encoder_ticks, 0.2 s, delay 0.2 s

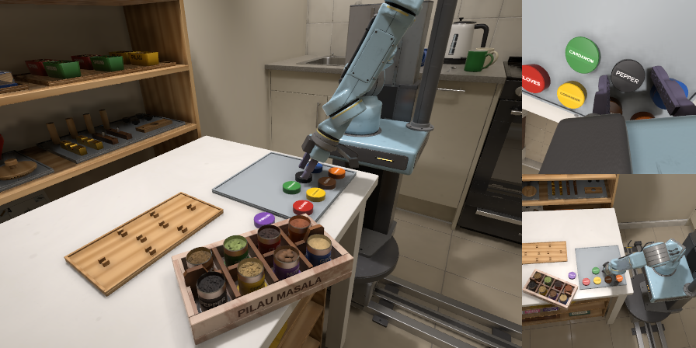R joints -41 42 -37 138 3 -4 68, 445 -6 38, 25 -36 -90, -82 -57 0, 54. Torso joints 460. Base. Camera 1078 299 400, -72 -52 -46, -56 82 -3
1587,2528,1627,3616,2087,1999,2819,54,460,0,0,2048

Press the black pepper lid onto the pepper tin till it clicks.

1600,2549,1643,3619,2100,1970,2831,14,460,0,0,2048
